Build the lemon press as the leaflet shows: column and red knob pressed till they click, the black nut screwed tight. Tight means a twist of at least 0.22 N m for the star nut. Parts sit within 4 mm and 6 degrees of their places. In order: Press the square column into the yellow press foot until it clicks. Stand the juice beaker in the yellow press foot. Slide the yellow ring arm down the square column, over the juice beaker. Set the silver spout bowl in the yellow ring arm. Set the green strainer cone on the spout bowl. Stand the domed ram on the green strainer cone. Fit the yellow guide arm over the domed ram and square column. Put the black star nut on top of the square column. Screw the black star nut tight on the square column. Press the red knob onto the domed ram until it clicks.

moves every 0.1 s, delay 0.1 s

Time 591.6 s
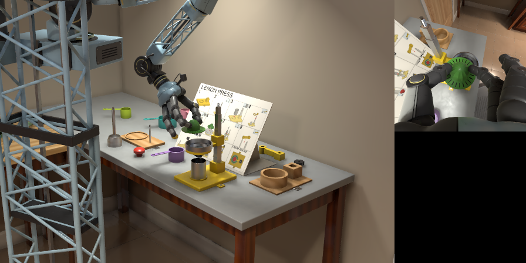C519 R499658738560565452438499421037t500469675i530594676m500529678r470594676e518521737

R508514479500506500500
R505511487500504500500
R502506495
hold
hold
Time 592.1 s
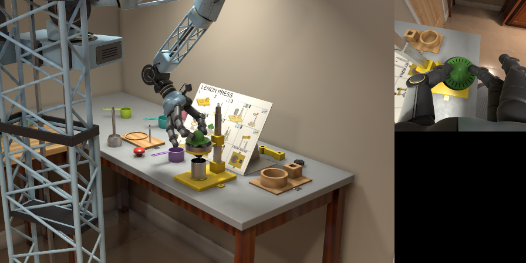C519 R502664730555565447432499427037t500469675i530594676m500529678r470594676e520525729

R500499500
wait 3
R501501500
R503502499e501503496
R504502499
R503503499
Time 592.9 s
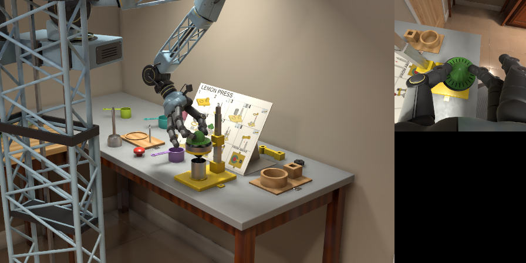C519 R503665730555565447432499427037t500469675i530594676m500529678r470594676e520526729

R501505500
R499506500
R499506500
R500505500
R500505500
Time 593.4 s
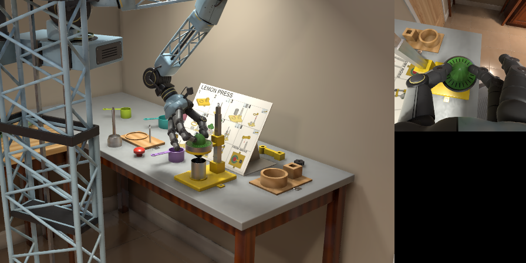C519 R503668730555565447432499427037t500469675i530594676m500529678r470594676e521529729

R500505500
R500506500
R500505500
R500504500
R500503500
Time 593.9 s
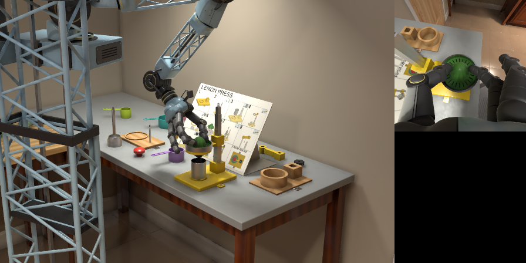C519 R503670730555565447432499427037t500469675i530594676m500529678r470594676e521531729

R500500500
R500499500
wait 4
Rt500507499m500488497
R500499500t500502499m500496499
Rt500499500m500501500
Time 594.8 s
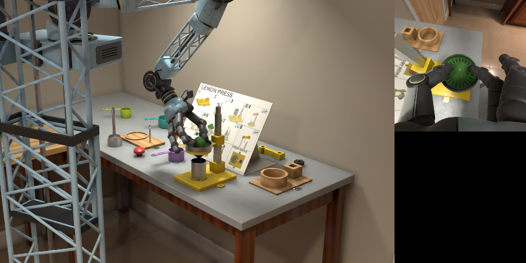C519 R503670730555565448432499427037t500469675i530594676m500529678r470594676e521531729

hold
Rt500499500m500501500
Rt500499500m500501500
Rt500497500i500504498m500503500r500504498
Rt500496500m500504500
Ri500505498m500503500r500505498
R500496500i500516492r500513493
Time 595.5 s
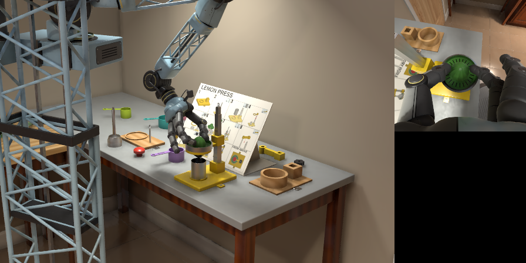C519 R503670730555565448432499427046t500465675i530597674m500534678r470597674e521531729

R500489500i500517491r500516491
R499481500t500503500i500524484m500497500r500524484
R499476501t500504500m500495500
R498474507500498500500
R496476516500495500500t500503500i500503497m500494499r500503497e494479506
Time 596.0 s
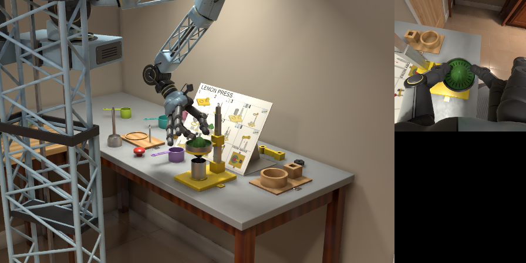C519 R503661730556565448432499426042t500466675i530623659m500532678r470623659e519520729

R492480526500491500500t500514496i500498502m500478493r500497502
R489484537499488500500t500501500i500501499m500499500r500501499
R486488545499485500500i500501499m500504501
R485492550500484500500t500495502
R484494549500483500500e488502539
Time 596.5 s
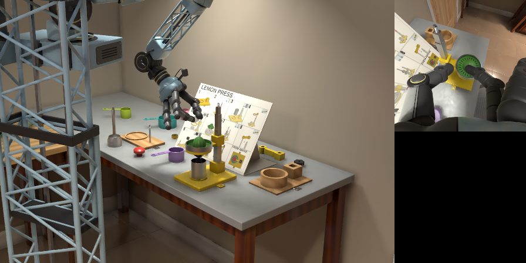C519 R498652749565565460449498414032t500470675i530623658m500526677r470625657e514515745

R481496549499483500500i500503497e488506539
R478498547499482500500
R474500545500481500500
R469502541500481500500
R465504538500481500500e480514543
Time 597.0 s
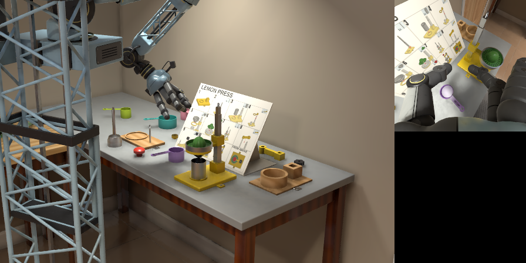C519 R489651773574565480476497403037t500468676i530622659m500529678r470625657e508517762

R463505536500481500500e478517542
R462505535500482500500e475516542
R462506534500482500500e474515540
R462507535500481500500e473514538
R462508533500481500500e472513536
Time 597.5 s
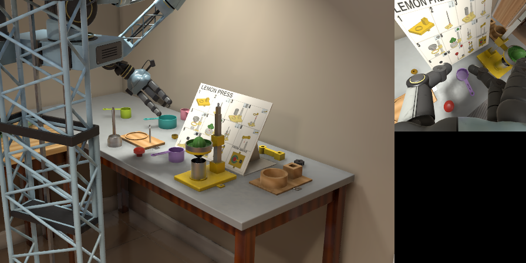C519 R469653793576564505510496401037t500468676i530622659m500529678r470625657e496525785

R461509531500481500500e469514535
R459511527500481500500e468515534
R455512522500481500500e466518534
R452512516500482500500e464522533
R450511510500483500500e461523532
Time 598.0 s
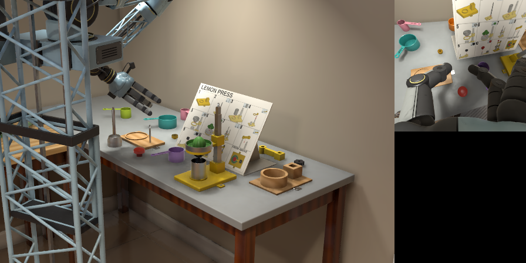C519 R445659811569564533547495412037t500468676i530622659m500529678r470625657e476536809

R449511507500483500500e459524530
R449511506500483500500
R451511506500484500500
R454512506499485500500
R460513507499487500500
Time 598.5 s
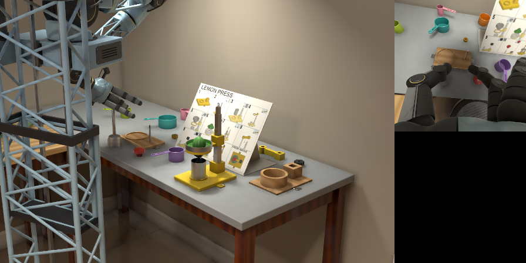C519 R420665815558564551569495428037t500468676i530622659m500529678r470625657e458545821

R471514509500489500500
R482514511500492501500
R494512511500495501500
R500509508
hold
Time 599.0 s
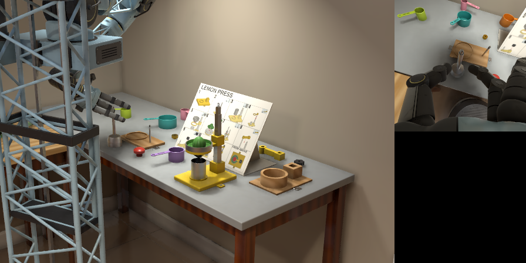C519 R406672821548564560581494441037t500468676i530622659m500529678r470625657e445551827

hold
hold
hold
hold
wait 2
R503505504
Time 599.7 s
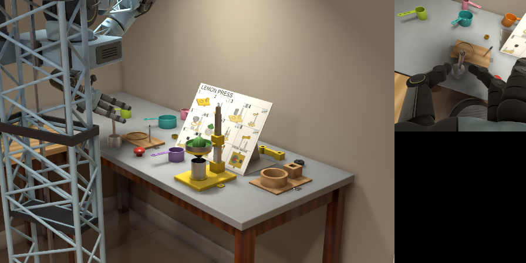C519 R406673822548564560581495442037t500468676i530622659m500529678r470625657e445551827

R506511508
R509516512
R510517513t500501500i500502498m500499500
R509514511t500505500m500496500
R507510509
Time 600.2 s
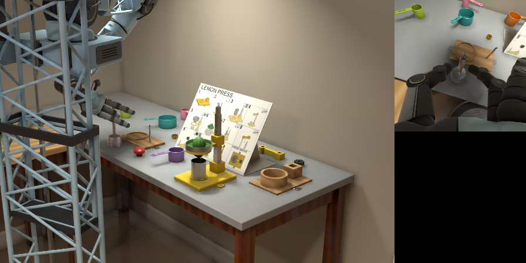C519 R410680827548564560581494441037t500469676i530622659m500529678r470625657e447552826

R504506505t500505500i500503497m500496500
Rt500505500m500496500
Rt500505500m500496500
Rm500496500
Rt500504500m500496500
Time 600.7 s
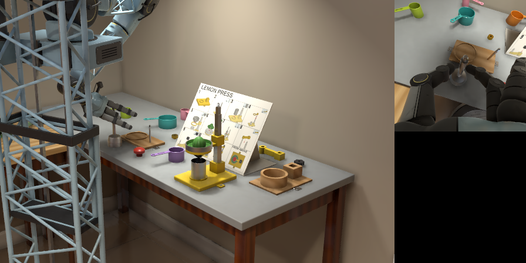C519 R412682829548564560581494442022t500477676i530621660m500522678r470625657e448553826

Rt500504500m500496500
Rt500504500m500496500
Rt500504500m500496500
Rt500504500m500501500
Rt500504500
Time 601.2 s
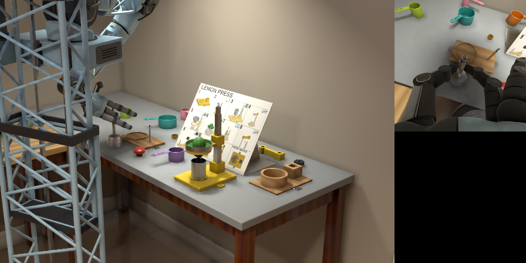C519 R412682829548564560581494442014t500481676i530621660m500518678r470625657e448553826

Rt500504500
Rt500504500
Rt500504500
Rt500506497i500503497m500489496r500499501
Rt500521489i500500499m500465483r500494505
Rt500534479i500497503m500447465r500493506
Rt500537475i500494505m500445459r500493506
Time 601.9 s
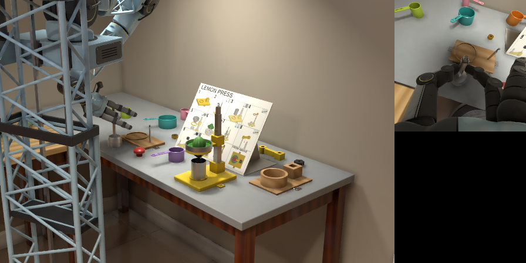C519 R412682829548564560581494442008t500487675i530619662m500518677r470622659e448553826

Ri500494505m500445460r500492506
Ri500493505r500492506
Rt500536477i500494504r500492506
Ri500496503r500492505
Ri500495503r500492505
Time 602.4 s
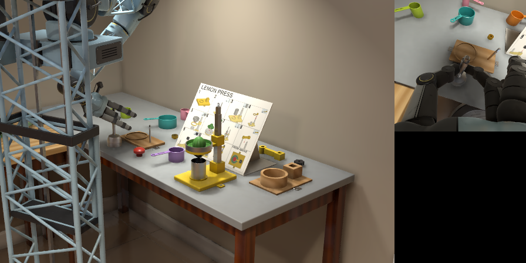C519 R412682829548564560581494442006t500488674i530610669m500518677r470612667e448553826

R500498499m500444459r500492505
R500491499i500498501r500492505
R502483498500501500500i500497501
R509477494500505500500i500496502r500496502
R517473489500509500500
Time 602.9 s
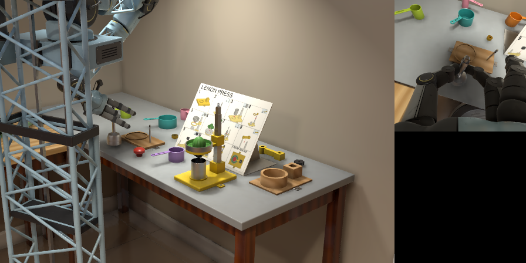C519 R412677828548564559580495441006t500488674i530604672m500518677r470600675e450548825

R525470484500513500500i500495503
R531469479500517499500
R535471477500519499500r500498500
R537473477500520499500e518470487
R538475477500520499500e516468486
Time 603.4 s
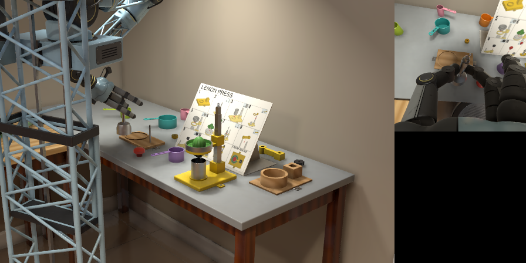C519 R425663819561564546563495423006t500488674i530599675m500518677r470598675e462540818

R537476478500520499500t500535477r500498501e525472480
R540479478500520500500e532477473
R543481478500520500500
R542483477500520500500
R542485476500520499500
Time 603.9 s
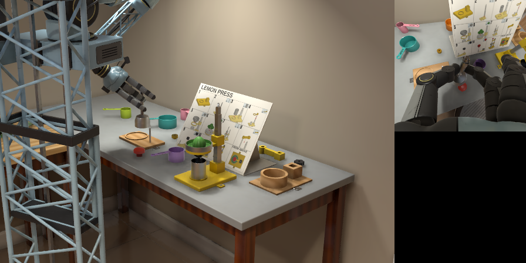C519 R447652806573565521532495405006t500488674i530599675m500518677r470595676e476524806

R543485473500520499500e532479462
R543485471500520500500e531479458
R541485468499520500500e530477456
R540484466499520500500e525476455
R537485463500519500500e523476454
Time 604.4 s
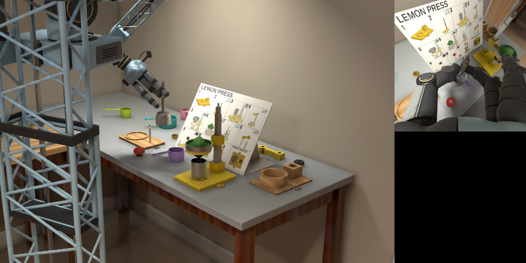C519 R472643788576565490492494401006t500488674i530599675m500518677r470595676e495509779

R536484461500519499500e521475453
R533483459500520499500
R530484458500520500500
R525486457500519500500e511478453
R523488455499519500500e510482454
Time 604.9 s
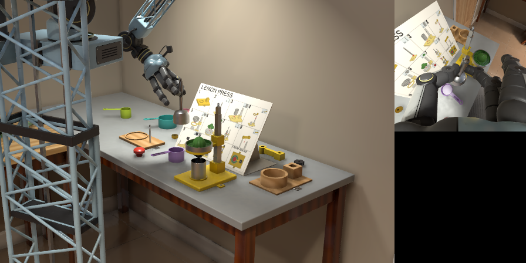C519 R488635768569565467460495408006t500488674i530599675m500518677r470595676e502498758

R522490456499520500500e508484456
R521493457500520500500e506486457
R519497458500519500500e505490460
R518501460500518500500e505495464
R515508467500515500500e507503472
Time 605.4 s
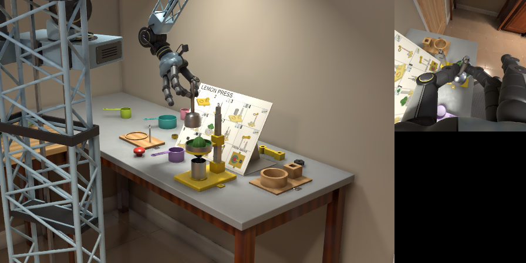C519 R500631741550565443428494431006t500488674i530599675m500518677r470595676e507490731

R511513475500511500500e508510480
R506515485500507500500
R503514493
R501509498
hold
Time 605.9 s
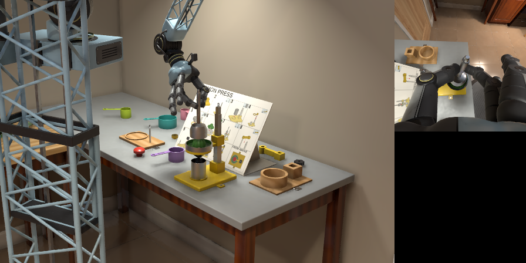C519 R504638731541565436419495442006t500488674i530599675m500518677r470595676e511495725

hold
hold
hold
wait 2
R500500500
R501502500499500500500
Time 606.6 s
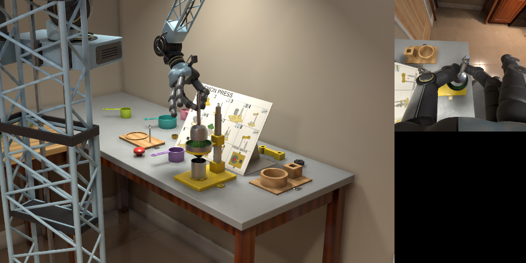C519 R504639731541565436419495442006t500488674i530599675m500518677r470595676e511495725

R501504500
R500505501
R499505501
R500505501
R500505500
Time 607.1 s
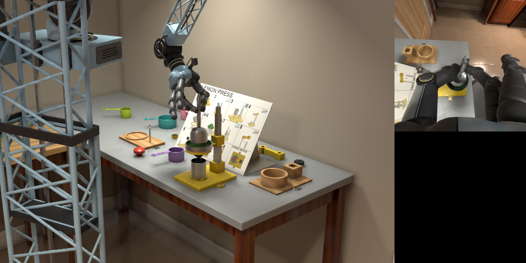C519 R504642731541564436419494442006t500488674i530599675m500518677r470595676e512498727

R500505500
R500505500t500535478m500444458
R500505500
R499505500
R499505500e503508499
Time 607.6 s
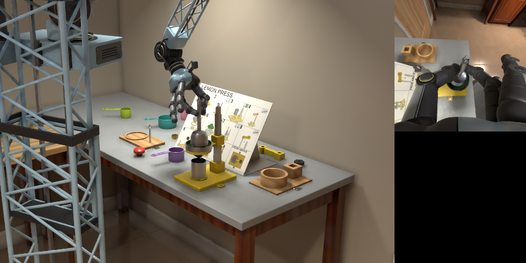C519 R504644731541564436419494442006t500488674i530599675m500518677r470595676e513500728

R500504500
R500504500
R500503500
R499502500
R500502500
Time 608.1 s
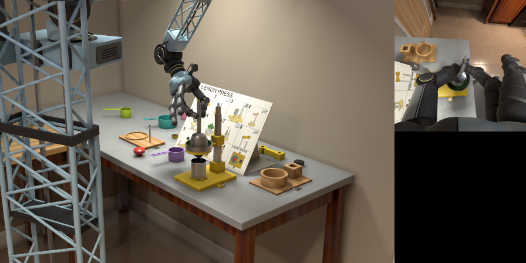C519 R504646731541564436419494442006t500488674i530599675m500518677r470595676e514503728

R500499500
hold
hold
R500500500
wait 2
Rt500527485m500454471
R500499500t500510496m500482493
Rt500499500m500499500
Rm500501500
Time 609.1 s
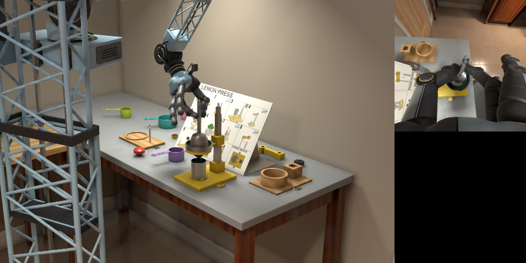C519 R504646731541564436419494442010t500486675i530599675m500519678r470595676e514503728

Rt500500499
Rt500500499m500500499
Rt500498499m500501499
Rt500490500i500509495m500506499r500510495
Rt500484501i500515491m500509500r500519490
Rt500487502i500519487m500508501r500523486
Ri500516488m500503501
